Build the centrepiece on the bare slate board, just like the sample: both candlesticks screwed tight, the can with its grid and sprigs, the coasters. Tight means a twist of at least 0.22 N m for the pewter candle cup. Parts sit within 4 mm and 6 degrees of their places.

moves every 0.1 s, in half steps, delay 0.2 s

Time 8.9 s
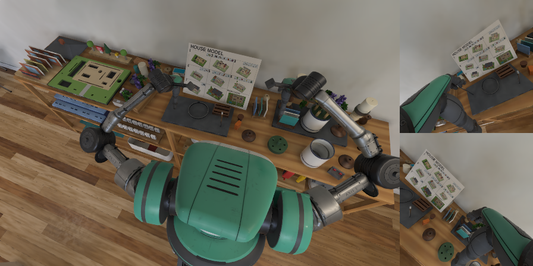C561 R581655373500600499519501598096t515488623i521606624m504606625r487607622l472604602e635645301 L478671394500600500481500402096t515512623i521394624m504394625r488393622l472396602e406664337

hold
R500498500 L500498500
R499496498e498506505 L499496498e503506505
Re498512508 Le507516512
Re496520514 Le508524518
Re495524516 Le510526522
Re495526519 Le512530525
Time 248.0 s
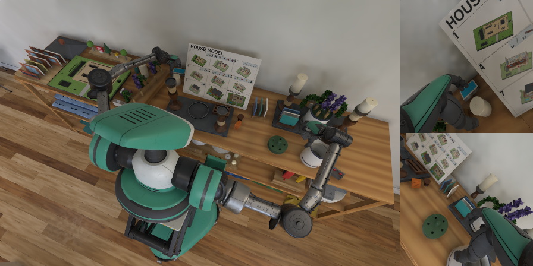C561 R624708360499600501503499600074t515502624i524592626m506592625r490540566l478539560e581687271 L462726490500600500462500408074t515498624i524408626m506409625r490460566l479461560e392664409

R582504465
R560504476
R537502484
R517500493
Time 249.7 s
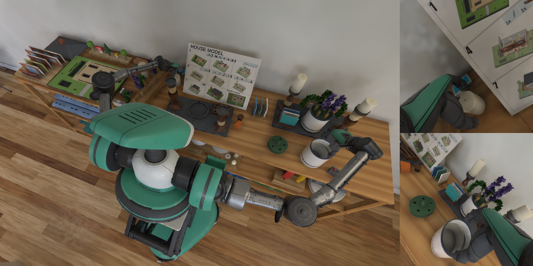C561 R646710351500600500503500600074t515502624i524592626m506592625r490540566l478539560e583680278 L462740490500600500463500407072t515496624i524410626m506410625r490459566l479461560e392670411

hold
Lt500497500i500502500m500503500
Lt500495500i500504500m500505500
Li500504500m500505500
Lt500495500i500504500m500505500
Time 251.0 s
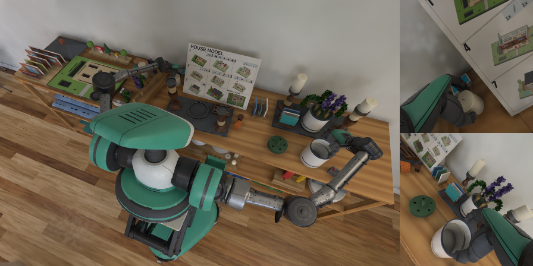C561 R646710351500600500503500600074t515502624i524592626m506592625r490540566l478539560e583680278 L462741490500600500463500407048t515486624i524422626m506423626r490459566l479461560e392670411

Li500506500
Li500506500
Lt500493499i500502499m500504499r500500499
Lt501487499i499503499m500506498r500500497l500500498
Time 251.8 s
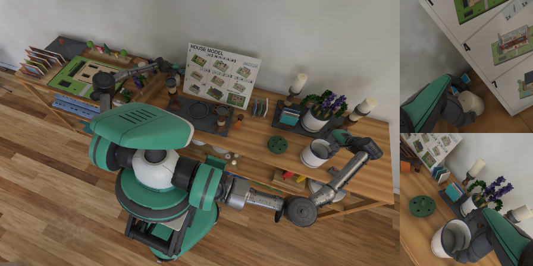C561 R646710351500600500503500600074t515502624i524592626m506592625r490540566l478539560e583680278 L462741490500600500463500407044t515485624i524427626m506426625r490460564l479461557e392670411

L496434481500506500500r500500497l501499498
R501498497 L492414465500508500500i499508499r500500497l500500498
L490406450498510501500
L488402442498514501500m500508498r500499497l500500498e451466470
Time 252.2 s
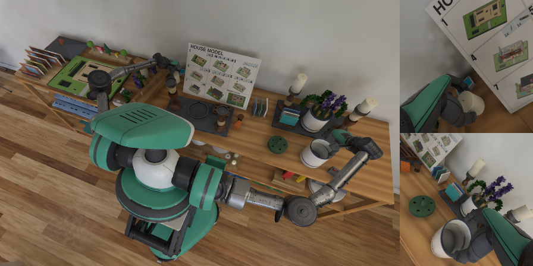C561 R646710351500600500503500600074t515502624i524592626m506592625r490540566l478539560e583680278 L462731487500600500461500408044t515485624i524427625m506427625r490460560l480460555e390666409

L488400438500516500500e452464467
L487400436500516500500
L487400436498514501500r499499499l500499499
L487400436497514499500
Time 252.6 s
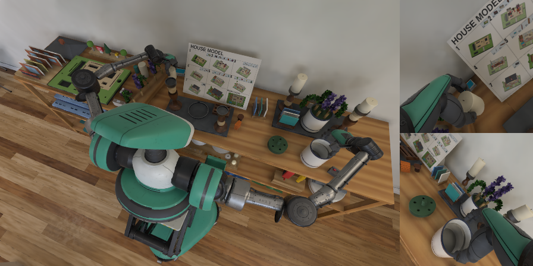C561 R646710351500600500503500600074t515502624i524592626m506592625r490540566l478539560e583680278 L459711476500600501453501412044t515485624i524427626m506427626r491459557l479460552e380659403

L487400436497516499500
L487400436498516501500r500499499l500499499e472478470
L489402435498514501500e478478473
L495412434498514501500e483482478
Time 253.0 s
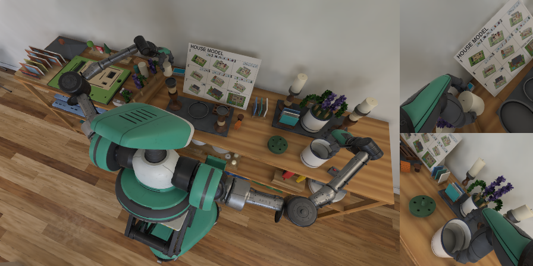C561 R646710351500600500503500600074t515502624i524592626m506592625r490540566l478539560e583680278 L456691463500600500444500417044t515485624i524427626m506427626r490458557l479459552e372656397

L503432432498514501500e487484482
L511466441498512501500
L516494454500510500500
L512512473
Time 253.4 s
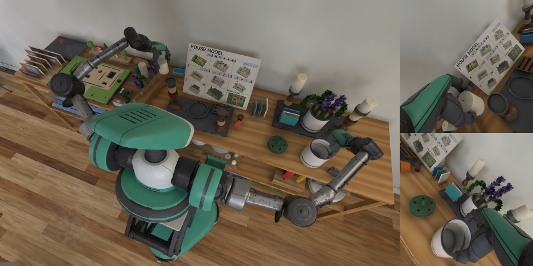C561 R646710351500600500503500600074t515502624i524592626m506592625r490540566l478539560e583680278 L456674449500600500436500423044t515485624i524427626m506427626r490458556l478458551e368651393

L507516487
L503512496497500499500
hold
hold
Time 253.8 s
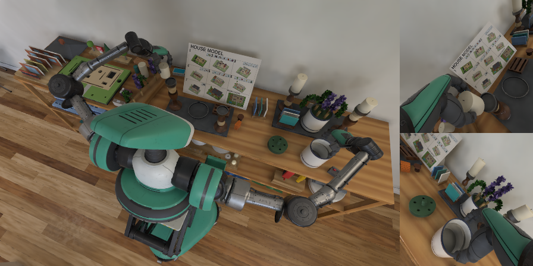C561 R646710351500600500503500600074t515502624i524592626m506592625r490540566l478539560e583680278 L458677444500600500433500425044t515485624i524427626m506427626r490458556l478458551e366652392

hold
L509504492
L521510484501500502500
L528516480
L525520484
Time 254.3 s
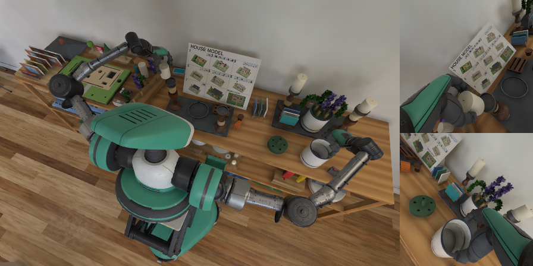C561 R646710351500600500503500600074t515502624i524592626m506592625r490540566l478539560e583680278 L458677444500600500433500425044t515485624i524427626m506427626r490458556l478458551e367652392

L516520488
L506518494
L501516497
L500516500
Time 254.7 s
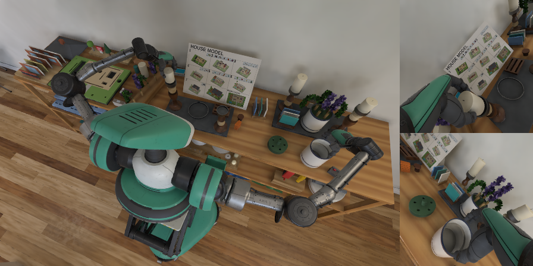C561 R646710351500600500503500600074t515502624i524592626m506592625r490540566l478539560e583680278 L463682440499600500433499425044t515485624i524427626m506427626r490458556l478458551e368652393

L500512500e502498499
L500510500e501496497
hold
hold
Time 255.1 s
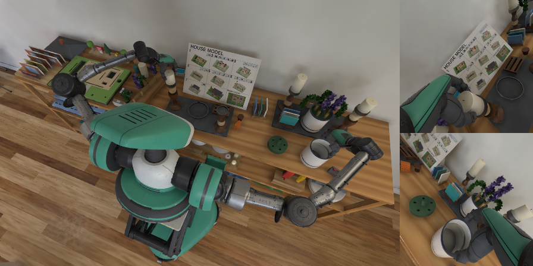C561 R646710351500600500503500600074t515502624i524592626m506592625r490540566l478539560e583680278 L463685440499600500433499425044t515485624i524427626m506427626r490458556l478458551e368652393

Lt500488498i499506499m500506498
Lt500496500i500502500m500502500
L498498501t500501500i500499500m500499500
L500494500t500501500i500498500
L499486498t500501500i500498500m500498500
L499474498t500502500i500498500m500498500
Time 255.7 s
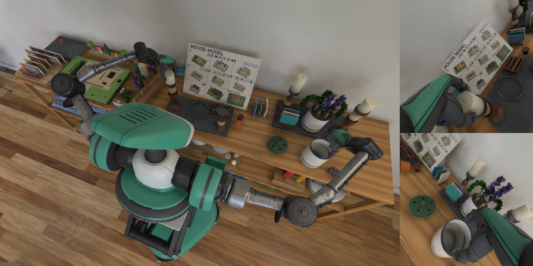C561 R646710351500600500503500600074t515502624i524592626m506592625r490540566l478539560e583680278 L463685440499600500433500425046t515487625i524427626m506426626r490458556l478458551e368652393

L496458505t500505500i500493500m500493500r500501501l500501501
L491444512500498500500t500509500i500487500m500488500r500503503l501503503
L476448530500496500500t500509500i500486500m500487500r500502506l501502505
L460460550500494500500t500505500
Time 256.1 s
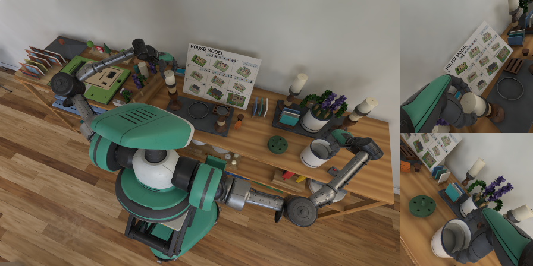C561 R646710351500600500503500600074t515502624i524592626m506592625r490540566l478539560e583680278 L463681440499600500433500425052t515490625i524423626m506423626r490458556l478459551e369651393

L442480572500492500500t500501500r500500503l500500502e496500497
L433496584500490500500r500500502l500500502
L427514587500488500500r500500502
L429530586501488502500r500500502
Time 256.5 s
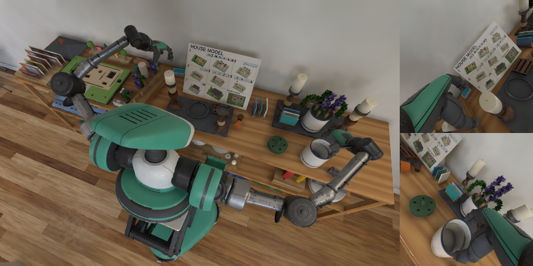C561 R646710350500600500503500600074t515502624i524592626m506592625r490540566l478539560e583680278 L456672450499600500436499423073t515497625i524410626m506410626r490460562l479461556e369650393

L432544582501488502500r500500502l500500502
L437554579502488499500r500500502
L436560578502488499500e497518506
L436560578502488499500r500500501l501500501
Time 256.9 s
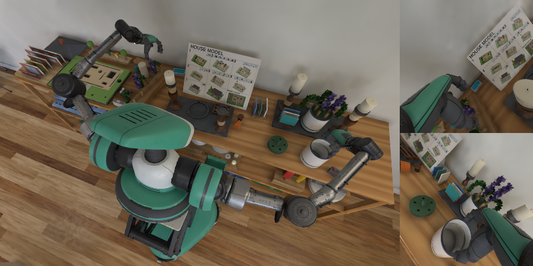C561 R646710351500600500503500600074t515502624i524592626m506592625r490540566l478539560e583680278 L441678468499600499443499418072t515497625i524409626m506410626r490460564l478461558e368654394

L438560577503488501500
L438562577503488501500
L438562577502488499500
L436562578500488500500
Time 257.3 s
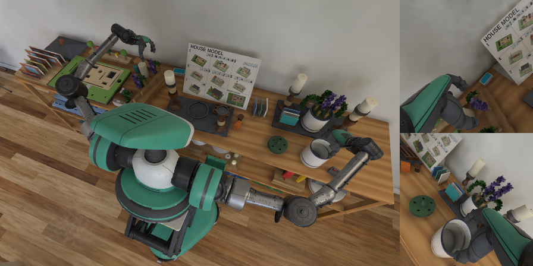C561 R646710350500600500503500600074t515502624i524592626m506592625r490540566l478539560e583680278 L428690484500600499450499413072t515497625i524409626m506410626r490460566l479461559e368659396

L438562577501488502500
L443560574503488501500
L454560561502490499500
L466558545502494499500e535520522
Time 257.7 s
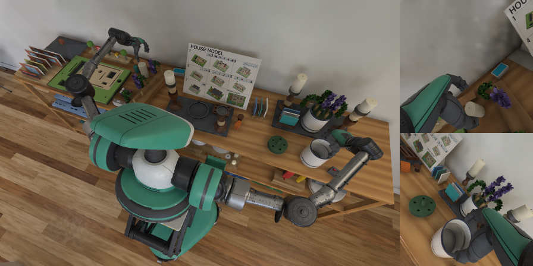C561 R646710351500600500503500600074t515502624i524592626m506592625r490540566l478539560e583680278 L415704500499600499457499409072t515497625i524409626m506410626r490460566l479461559e373664401

L481546527503496501500e521516513
L491530512
L499516503
L500504500
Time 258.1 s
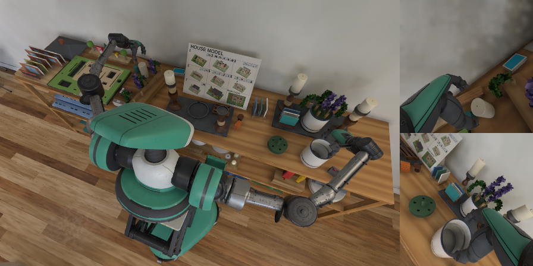C561 R646710351500600500503500600074t515502624i524592626m506592625r490540566l478539560e583680278 L407715510500600500462500407072t515497625i524409626m506410626r490460566l479461559e380669406

hold
hold
L501510497
L500522496499500498500
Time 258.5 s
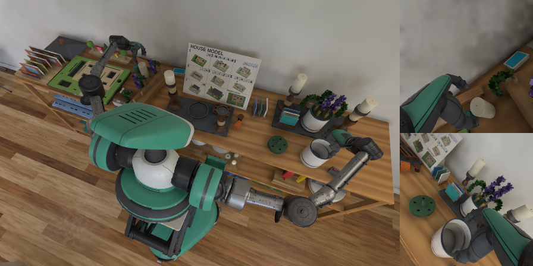C561 R646710351500600500503500600074t515502624i524592626m506592625r490540566l478539560e583680278 L407718511500600500462500407072t515497625i524409626m506410626r490460566l479461559e380670406

L500538491
L498548492
L499552494500498500500
L499546498
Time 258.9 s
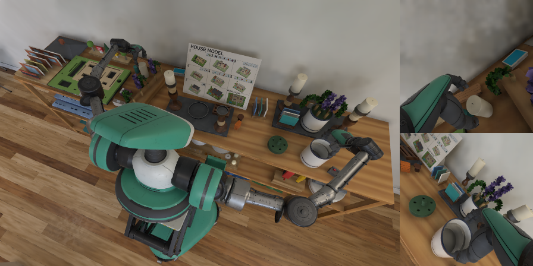C561 R646710351500600500503500600074t515502624i524592626m506592625r490540566l478539560e583680278 L407723510500600500463500407072t515497625i524409626m506410626r490460566l479461559e379671406

L500536500
L500524500
hold
L499502498
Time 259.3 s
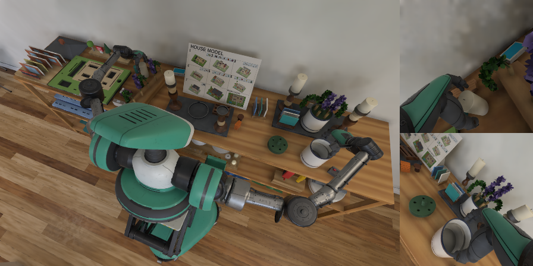C561 R646710351500600500503500600074t515502624i524592626m506592625r490540566l478539560e583680278 L407732509500600500463500407072t515497625i524409626m506410626r490460566l479461559e377675406

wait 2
Lt500498500i500501500m500502500
Lt500496500i500503500m500505500
Lt500496500
Lt500496500i500503500m500505500
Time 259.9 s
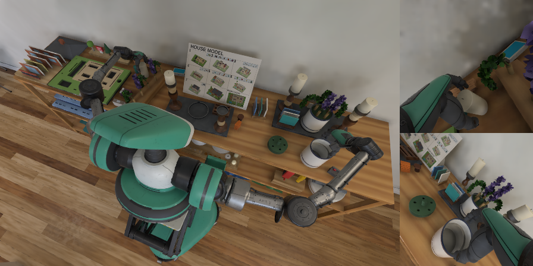C561 R646710351500600500503500600074t515502624i524592626m506592625r490540566l478539560e583680278 L407733509500600500463500407072t515497625i524410626m506410626r490460566l479461559e377676406

Lt500496500i500504500m500505500
Lt500496500m500505500
Lt500496500i500504500m500506500
Lt500496500i500504500m500506500
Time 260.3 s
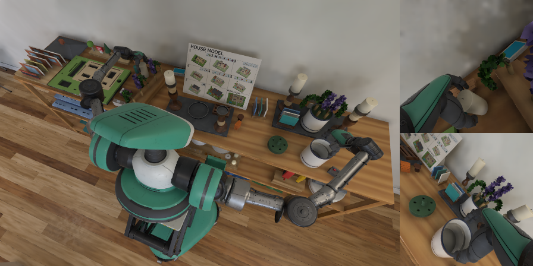C561 R646710351500600500503500600074t515502624i524592626m506592625r490540566l478539560e583680278 L407733509500600500463500407062t515492625i524414626m506416626r490460566l479461559e377676406

Lt500496500i500504500m500506500
Lt500496500i500505500m500506500
Lt500496500i500505500m500500499
Lt500501500i500506500m500499499
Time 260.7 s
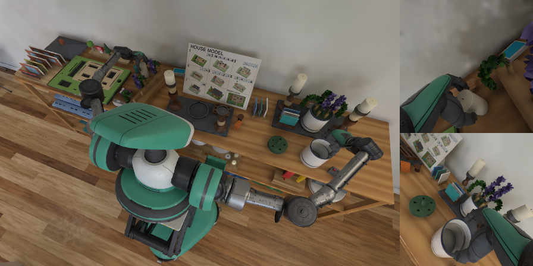C561 R646710351500600500503500600074t515502624i524592626m506592625r490540566l478539560e583680278 L407733509500600500463500407051t515487625i524419626m506423626r490460566l479461559e377676406

Li500506500
Li500506500
Lt500496500i499502500m500502500
Lt501489499i499503499m500504499r500499498l500500498
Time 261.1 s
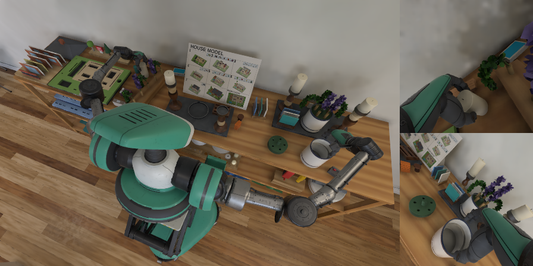C561 R646710351500600500503500600074t515502624i524592626m506592625r490540566l478539560e583680278 L407733509500600500463500407048t515486625i524425626m506423625r490460566l479461559e377676406

Lt501484498i499506499m500506499r500500497
Li499508498m500506499l501500497
L500498500t501485498i499510498m500508498r500500497
L500488500r500500497l501499497
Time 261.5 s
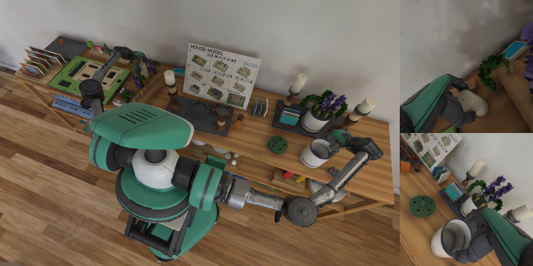C561 R646710351500600500503500600074t515502624i524592626m506592625r490540566l478539560e583680278 L407733509500600500463500407044t515484624i524425626m506424625r490460564l479461558e377676406

L499476498r500500497
L498454492r500500497l500500498e489476492
L494434481500502500500r500500497l500500498e478468485
L488416466500504500500e462466473
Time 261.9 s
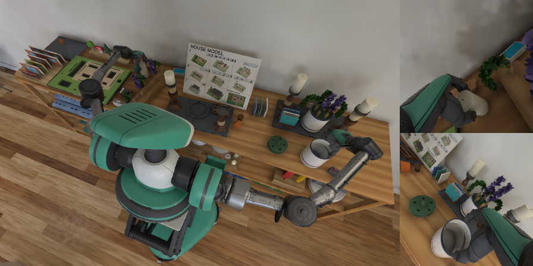C561 R646710351500600500503500600074t515502624i524592626m506592625r490540566l478539560e583680278 L407731509500600500463500407043t515484625i524426625m506425625r490460561l479460555e377675405

L482406453500504500500e451468466
L479404443499506498500t500484497r499499498l500499499e450474457
L477404439499506498500e450482457
L477402439500506500500e456484458
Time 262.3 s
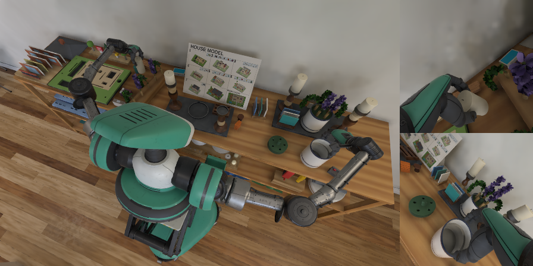C561 R646710351500600500503500600074t515502624i524592626m506592625r490540566l478539560e583680278 L404715503500600500462500408043t515484625i524426625m506425625r491460558l479460553e370668400

L476402438498506501500r500498499l500499499e465484462
L476400438497506499500
L478402437497506499500
L481404437500506500500
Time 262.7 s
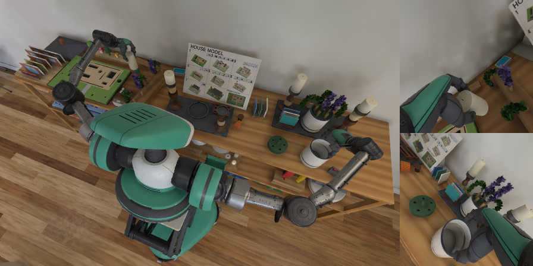C561 R646710351500600500503500600074t515502624i524592626m506592625r490540566l478539560e583680278 L399696491500600501458501409043t514484624i524426625m506425625r490459557l478459552e360665391

L489412435498506501500
L508430433498506501500
L534450430498506501500
R500500500 L560472427497506499500
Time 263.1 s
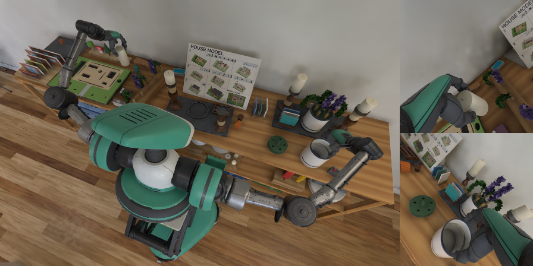C561 R646710351500600500503500600074t515502624i524592626m506592625r490540566l478539560e583681278 L395676478500600501455501411043t514484624i524426625m506425625r490458556l478458551e355664385

L579488424497506499500
L588496423
L589498422500506500500t502484498
L589498422500506500500
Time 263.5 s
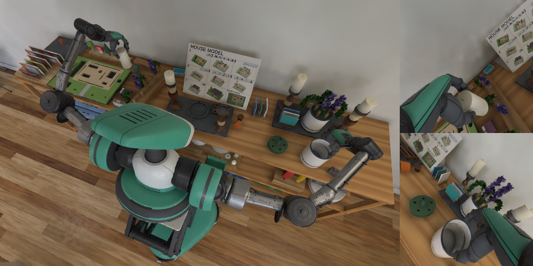C561 R646710351500600500503500600074t515502624i524592626m506592625r490540566l478539560e583681278 L406670463500600500451500413043t514484624i524426625m506425625r490458556l478458551e352665382

L589498422497506499500
L589498422497506499500
L589500422499506498500e513474507
L589498422499506498500
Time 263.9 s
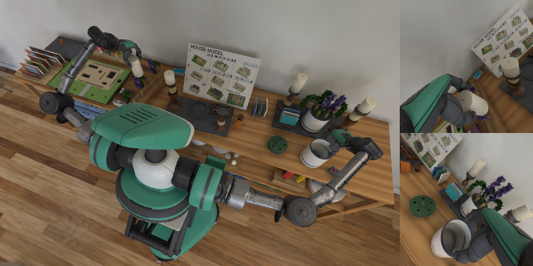C561 R646710351500600500503500600074t515502624i524592626m506592625r490540566l478539560e583681278 L424670447500600500448500414043t515484625i524426625m506425625r490458556l478458551e352665382

L588496423499506498500
L588498423498506501500
L588500423498506501500
L588498423500506500500
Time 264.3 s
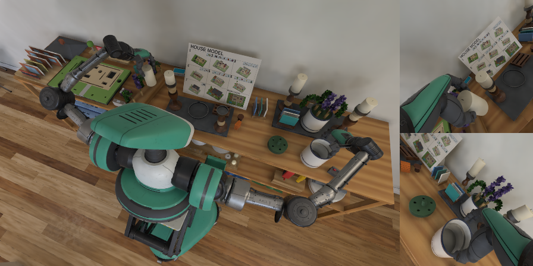C561 R646710351500600500503500600074t515502624i524592626m506592625r490540566l478539560e583680278 L442670430500600500445500417043t515484625i524426625m506425625r490458556l478458551e356659384

L588498423499506498500
L588498425
L590500431499504498500
L594502447500506500500
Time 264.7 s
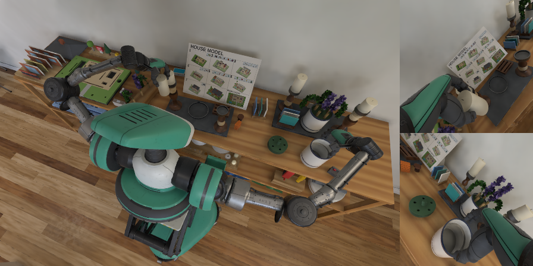C561 R646710351500600500503500600074t515502624i524592626m506592625r490540566l478539560e583680278 L460670414500600500441500419043t515484625i524426625m506425625r490458556l478458551e365650389

L600504466500506500500
L607508486499506498500e594460520
L612510499499506498500e598466516
L614512507e602476514
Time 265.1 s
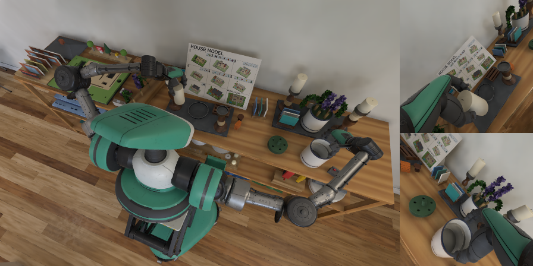C561 R646710351500600500503500600074t515502624i524592626m506592625r490540566l478539560e583680278 L480670403499600500439500421043t515484625i524426625m506425625r490458556l478458551e381640394

L614514511502504499500e605486512
L610514512502506499500e601494508
L604516510e596500503
L586522509501504497500e579506501
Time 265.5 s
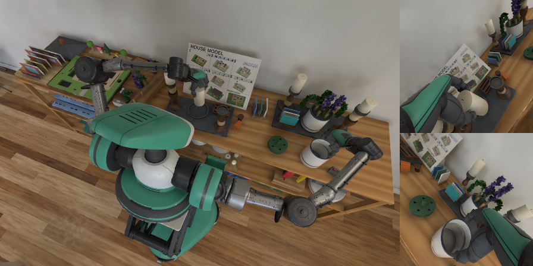C561 R646710351500600500503500600074t515502624i524592626m506592625r490540566l478539560e583680278 L504673403499600499436499423043t515484625i524426625m506425625r490458556l478458551e403634397

L564526508e556508501
L533526506
L512520505
L502510503
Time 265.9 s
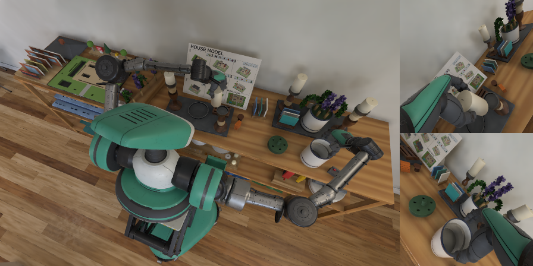C561 R646710351500600500503500600074t515502624i524592626m506592625r490540566l478539560e583680278 L523678404499600499433499425043t515484625i524426625m506425625r490458556l478458551e420635397

hold
hold
L497498499
hold
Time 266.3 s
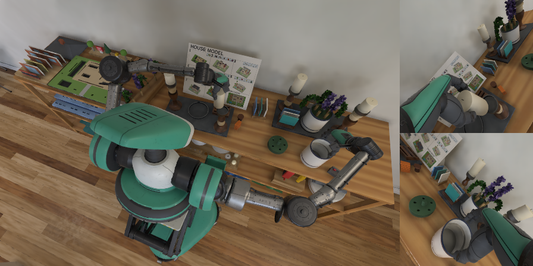C561 R646710351500600500503500600074t515502624i524592626m506592625r490540566l478539560e583680278 L524681405500600500433500425043t515484625i524426625m506425625r490458556l478458551e422636398

L500500500
L510504494501500502500
L520510486500500504500
L525518484
L523522485
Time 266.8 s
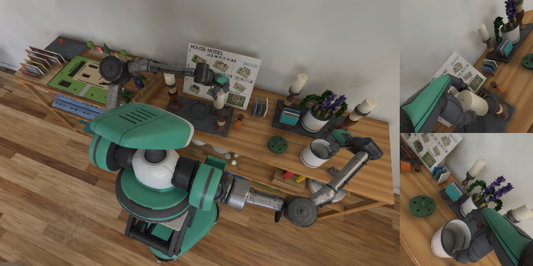C561 R646710351500600500503500600074t515502624i524592626m506592625r490540566l478539560e583680278 L525682404500600500433500425043t515484625i524426625m506425625r490458556l478458551e423636398

L515520489
L505516497
L499516498
L497518499
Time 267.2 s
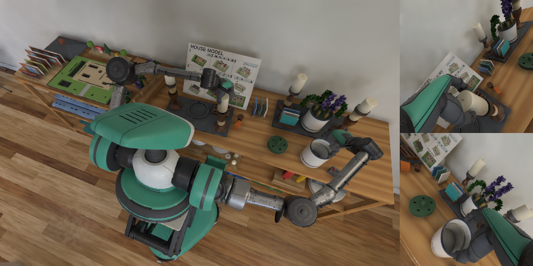C561 R646710351500600500503500600074t515502624i524592626m506592625r490540566l478539560e583680278 L530686401498600500433499425043t515484625i524426625m506425625r490458556l478458551e428637397

L500514500
L500508500e501498497
Le500494496
L499502498
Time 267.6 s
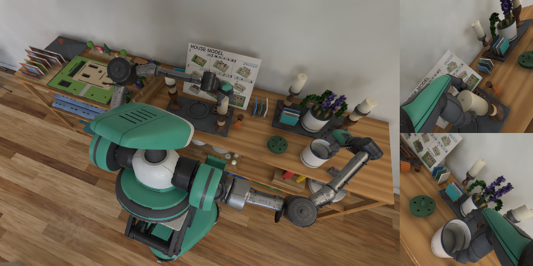C561 R646710351500600500503500600074t515502624i524592626m506592625r490540566l478539560e583680278 L530690401498600500433499425043t515484625i524426625m506425625r490458556l478458551e428638398

Li500508499m499507499
hold
Lt501488498i500506499m499505499
Lt500496500i499502500m500502500
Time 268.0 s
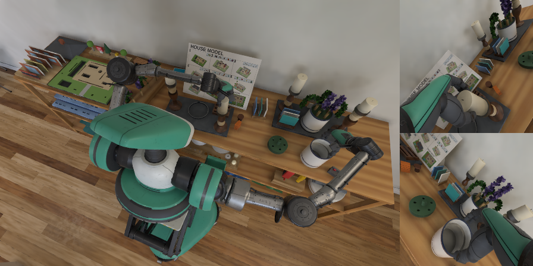C561 R646710350500600500503500600074t515502624i524592626m506592625r490540566l478539560e583680278 L530690401499600500433499425043t515484625i524426625m506425625r490458556l478458551e428638397

L500500500t500501500i499500500m501500500
L500498500t500501500i499499500m501498500
L500496500t500501500i500498500m501498500
L498488501t500502500i500497500m500497500
L497476499t500505500i500493500m500495500r500501501l500501501
L494456501t500508500i500490500m500491500r500503503l500501504
L487442505500502500500t500505500r500502506l500501503
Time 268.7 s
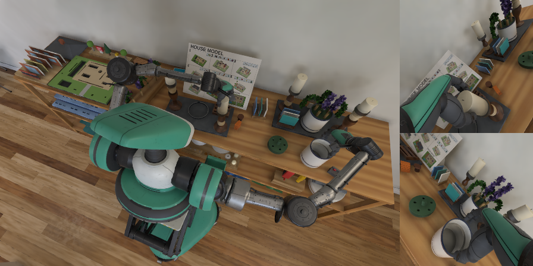C561 R646710351500600500503500600074t515502624i524592626m506592625r490540566l478539560e583680278 L530689401498600500433499425049t515487625i524424626m507423625r490458556l478458551e428638397

L467436514l501501506
L445438524r500500503e447486500
L423446534500502500500r500500502l501501504e427490505
L411452541r500500502l500500502e413500508
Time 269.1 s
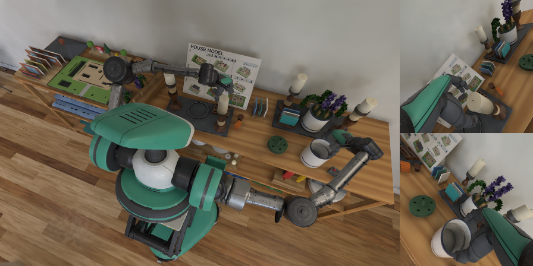C561 R646710351500600500503500600074t515502624i524592626m506592625r490540566l478539560e583680278 L526679403498600500433499426064t514493625i524414626m507414625r490460561l478460555e425636397

L403456543r500500502l500500501e410506507
L403458543498502501500r500500502l500500501e412512503
L403456543r500500502e417514499
L404456545500504500500e422518496
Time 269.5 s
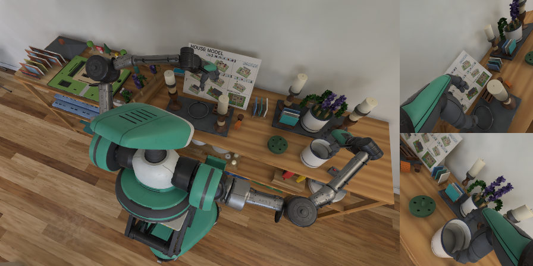C561 R646710351500600500503500600074t515502624i524592626m506592625r490540566l478539560e583680278 L509669411499600500432499426064t514493625i524414626m507414625r490460564l479461559e408635398

L403456543e427518493
L403458543e433520492
L403458543500502500500e440518488
L405458544
